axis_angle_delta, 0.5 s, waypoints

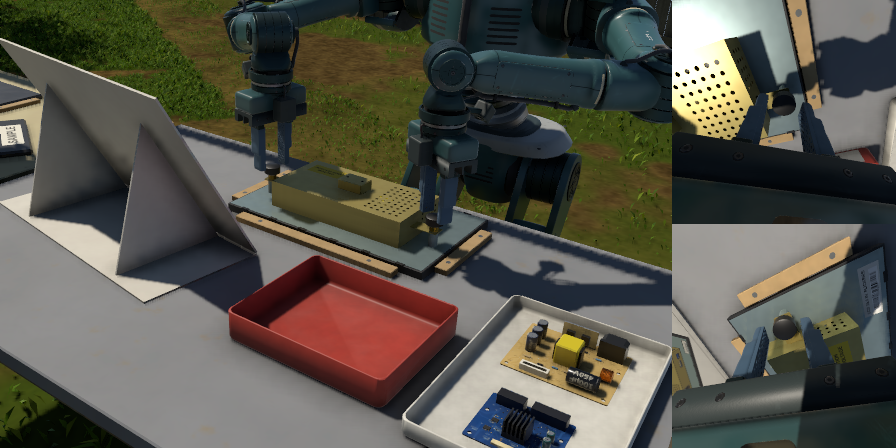R 514 -152 73, 0 0 -100, -98 21 0, 38. L 514 156 73, 0 1 -100, 48 88 1, 36. Base. Camera 1392 586 520, -74 -51 -44, -58 81 3

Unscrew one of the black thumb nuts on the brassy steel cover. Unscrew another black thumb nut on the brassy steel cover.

right position: 0.0 0.0 -1.2; rotation: 0.52 -0.79 0.32 0.1; gripper: 3.5
left position: 0.0 0.0 -1.2; rotation: -0.69 -0.71 -0.15 0.1
base: 0.0 0.0 0.0
